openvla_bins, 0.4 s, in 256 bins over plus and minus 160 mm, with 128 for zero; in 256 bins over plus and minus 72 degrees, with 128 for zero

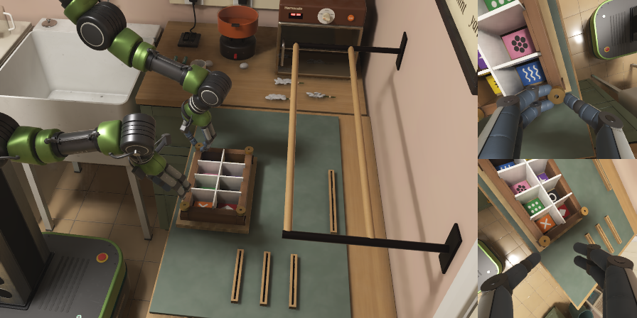R -163 76 1258, 47 62 63, 73 12 -67, 49, tips 0 -34 146, 12 32 146, -12 33 146. L -120 -46 1504, 3 73 68, -88 -31 36, 14, tips 0 17 143, 12 -17 146, -12 -12 145. Base. Camera 1091, 1 -72 -69

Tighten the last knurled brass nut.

128 128 128 128 128 128 100 128 128 128 128 128 128 128 128 128 128 128 128 128 128 128 44 128 150 137 128 103 139 128 115 132 128 128 128
